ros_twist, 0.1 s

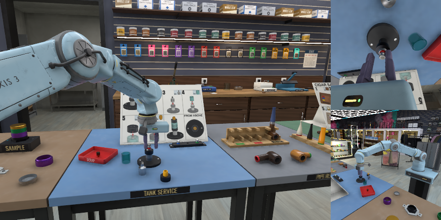R 672 -328 68, 1 2 -100, 0 100 2, 27. Camera -24 -281 348, 97 -16 -20, -16 -99 1

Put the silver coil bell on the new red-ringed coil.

twist: {linear: {x: 0.000, y: 0.015, z: 0.010}, angular: {x: 0.00, y: 0.00, z: 0.00}}
gripper: {position: 0.027}
